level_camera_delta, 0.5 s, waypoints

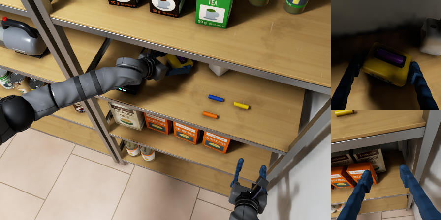R 243 945 304, 30 50 82, 94 0 -34, 57. L 2 847 681, 57 56 60, 71 3 -70, 98. Camera 1722, -4 87 49, 100 4 0

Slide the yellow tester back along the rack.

R500500500 L465509577493497502482
